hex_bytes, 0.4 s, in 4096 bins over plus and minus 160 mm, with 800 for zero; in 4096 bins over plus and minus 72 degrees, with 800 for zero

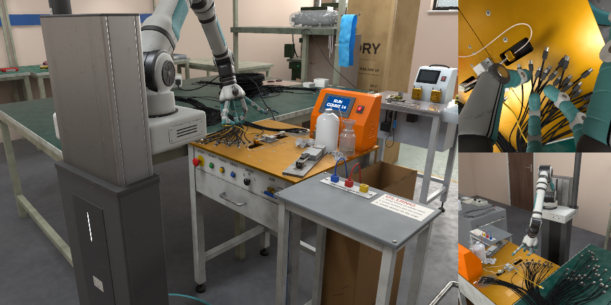R 31 399 1511, 21 96 -18, -69 28 67, 26, tips 0 -21 146, 113 -36 129, 13 17 146, -13 17 146, -113 -37 129. Base. Camera 1277, 0 33 94, 100 1 0

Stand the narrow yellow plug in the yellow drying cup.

4BF7D98A89457FC87AD51800800800800800800800800800800800800800800800800800800
